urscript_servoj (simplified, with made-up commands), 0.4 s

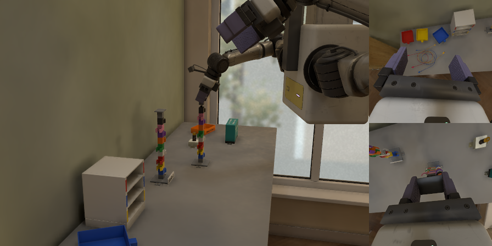R joints 72 102 -84 130 67 -61 -132, 360 -501 308, 40 -9 -91, -24 -97 0, 49. L joints 69 107 -26 138 -77 67 11, 325 388 607, 76 -16 -63, -40 -88 -26, 94. Torso joints 437. Base. Camera 419 1217 643, 1 -97 -25, -100 -1 0
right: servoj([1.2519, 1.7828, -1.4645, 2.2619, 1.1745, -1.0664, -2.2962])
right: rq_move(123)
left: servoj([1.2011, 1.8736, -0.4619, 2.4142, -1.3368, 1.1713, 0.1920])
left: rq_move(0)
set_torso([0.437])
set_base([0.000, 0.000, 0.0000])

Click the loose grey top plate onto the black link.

right: servoj([1.2348, 1.7718, -1.4803, 2.2518, 1.1592, -1.0480, -2.2875])
right: rq_move(144)
set_base([0.000, 0.000, 0.0002])
